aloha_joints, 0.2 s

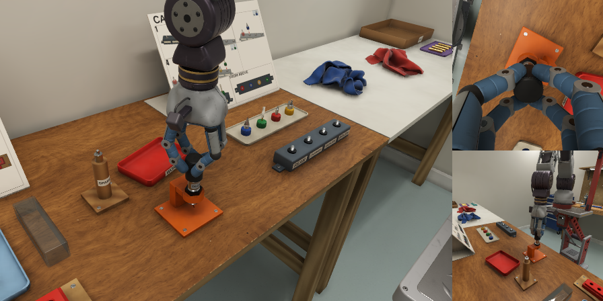R joints -23 38 116 -1 26 -5, 645 191 133, 1 0 -100, 88 47 1, 5, tips 20 -8 146, 18 13 146, -18 6 145, -18 -6 144. Torso joints 554. Camera 272 513 500, 56 -60 -57, -69 -72 8
[-0.399, 0.662, 2.027, -0.009, 0.447, -0.082, 0.04, 0.020, -0.008, 0.146, 0.018, 0.013, 0.146, -0.018, 0.006, 0.145, -0.018, -0.006, 0.144, 0.554]

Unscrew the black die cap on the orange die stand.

[-0.402, 0.661, 2.025, 0.002, 0.445, -0.582, 0.00, 0.019, 0.007, 0.138, 0.018, -0.010, 0.135, -0.018, -0.013, 0.134, -0.018, 0.013, 0.134, 0.554]
